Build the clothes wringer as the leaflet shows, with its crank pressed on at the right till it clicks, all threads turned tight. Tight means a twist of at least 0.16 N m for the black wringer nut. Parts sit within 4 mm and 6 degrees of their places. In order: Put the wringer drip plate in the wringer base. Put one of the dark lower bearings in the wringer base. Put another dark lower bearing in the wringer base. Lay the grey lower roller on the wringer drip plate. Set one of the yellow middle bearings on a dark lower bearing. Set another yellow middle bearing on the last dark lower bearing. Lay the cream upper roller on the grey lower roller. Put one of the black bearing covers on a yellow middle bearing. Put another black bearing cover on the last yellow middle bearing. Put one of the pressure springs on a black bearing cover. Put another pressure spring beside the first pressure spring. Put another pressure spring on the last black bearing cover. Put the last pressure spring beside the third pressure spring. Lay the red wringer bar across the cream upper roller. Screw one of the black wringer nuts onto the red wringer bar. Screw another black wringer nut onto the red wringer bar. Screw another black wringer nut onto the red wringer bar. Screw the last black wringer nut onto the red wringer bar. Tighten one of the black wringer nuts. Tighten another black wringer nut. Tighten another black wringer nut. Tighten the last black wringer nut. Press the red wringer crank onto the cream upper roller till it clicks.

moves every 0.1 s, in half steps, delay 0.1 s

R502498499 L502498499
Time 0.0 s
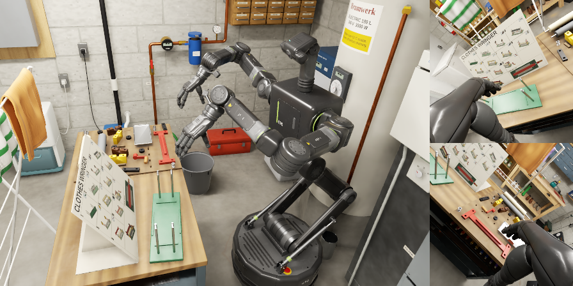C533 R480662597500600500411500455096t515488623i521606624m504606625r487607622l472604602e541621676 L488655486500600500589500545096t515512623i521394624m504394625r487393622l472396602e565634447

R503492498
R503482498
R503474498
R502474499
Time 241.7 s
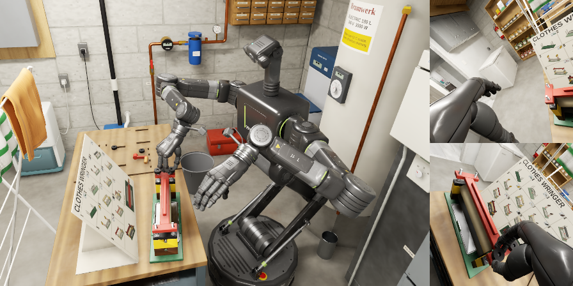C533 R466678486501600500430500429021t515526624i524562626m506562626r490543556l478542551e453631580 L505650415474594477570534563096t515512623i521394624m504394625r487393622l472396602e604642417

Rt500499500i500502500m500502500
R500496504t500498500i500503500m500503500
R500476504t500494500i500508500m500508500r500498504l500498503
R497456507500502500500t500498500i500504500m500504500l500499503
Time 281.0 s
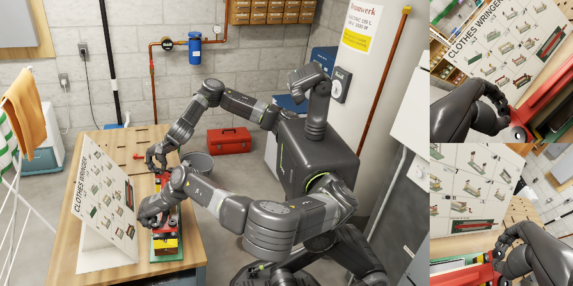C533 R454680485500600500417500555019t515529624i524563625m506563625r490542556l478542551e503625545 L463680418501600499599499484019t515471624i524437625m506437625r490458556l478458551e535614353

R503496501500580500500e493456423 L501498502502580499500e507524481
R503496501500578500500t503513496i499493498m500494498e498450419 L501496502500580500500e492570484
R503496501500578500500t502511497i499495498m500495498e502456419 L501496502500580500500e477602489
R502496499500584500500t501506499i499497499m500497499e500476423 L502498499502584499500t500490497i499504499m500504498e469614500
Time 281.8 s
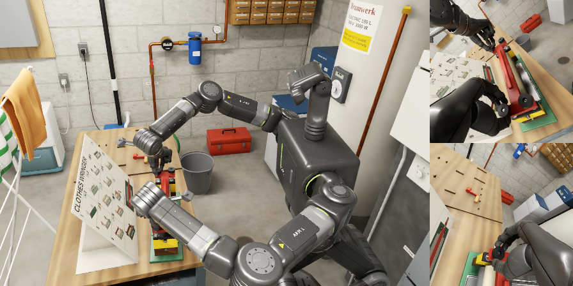C533 R454679485500600500523500597022t515528624i524565626m506565626r490543556l478542551e500618516 L463679418500600500521500402021t515472625i524435626m506436626r489458556l478458551e528641352

R504496502498458501500t500497500i500502500m500502499e506480517 L505496501500458500500t500502500i500498500m500497500
R503494501498418501500t500497500i500503500m500503499 L504494500500418500500t500504500i500496500m500495500r500502502l500501501
R504494502500402500500t500498500 L503492501500404500500t500503500r500502506l501502505
R502496503500404500500i500502500m500502500r500499502l500499501e517470558 L502494503500406500500l500501504
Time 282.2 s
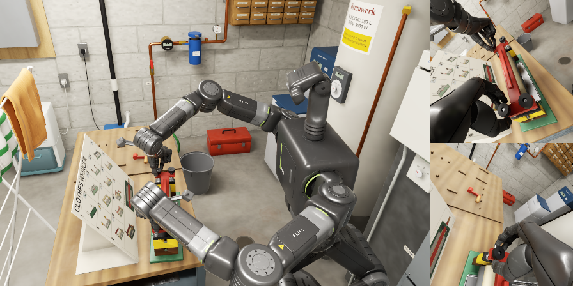C533 R454679485500600500504500600027t515525624i524567626m506567625r490543556l478542551e501615519 L463679418500600500538500408027t515475625i524433626m506433626r490458556l478459551e531640349

R499498503500408500500l500498502 L500498504500408500500l501501503
R499498503500410500500l501499504 L500498504500408500500m501500500r500500502l500500502e504460502
R501498502500412500500r500500502 L502496503500410500500r500500502
R502498503498410501500i499500500r500499506l501500502e524494577 L502496503500408500500t500499500l500500502e476464529
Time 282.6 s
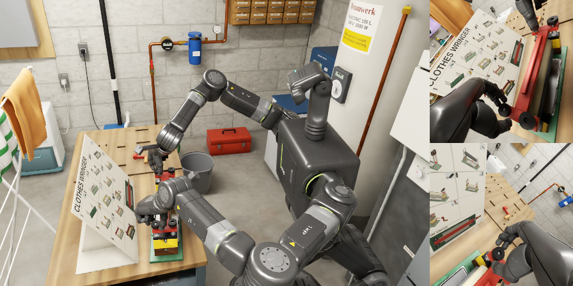C533 R454679485500600500435500576030t514525624i524569626m506569625r490541558l478540554e505610536 L463679418501600500591499457031t515476625i524431626m506430626r490460562l478460556e534631347

R504498502498402501500l500500502 L501498502500398500500r500500502
R504498502500390500500r500500504 L499498503500390500500r500500502l501500502
R501498502500390500500r500500502l500500502e534526594 L499496503500388500500r500500502e448474576
R501500502499392498500r500500502 L501496502498390501500
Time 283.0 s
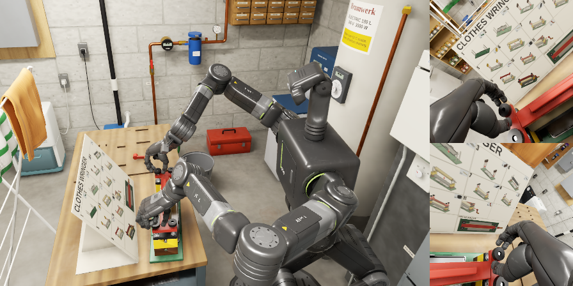C533 R454679485500600501401500514030t514525624i523569626m506569625r490541564l478540556e511613554 L463679418501600501596499527030t515476625i524431626m507430626r490460565l478460558e526626358

R501498502497400499500l500500502 L503498501498396501500l500500501
R501498502498410501500r500500502 L503500501499408498500e460488576
R500498500498418501500e509518523 L503500501501416497500e472468578
R501496497500420500500e500540519 L504498500499418498500e481452580
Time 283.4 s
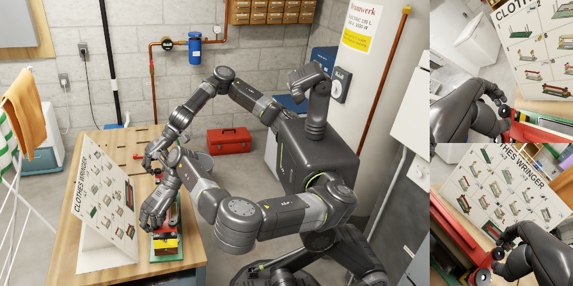C533 R454679485500600501411501453030t514525624i523569626m506569625r490541565l478540558e515618564 L463679418500600501561500579030t515476625i524431626m507430626r490460566l478460559e519624370

R502500499500420500500l501499501e488576514 L503500498500418500500e483458580
R503502501500418500500e477596505 L502500499500420500500e483480571
R500500500500412500500t501504500i500495500m500496500e469596484 L502500499500416500500t500495500i500506500m500505500e483494564
R502500499500400500500e459594455 L503502498500402500500t500494500m500506500e483508571
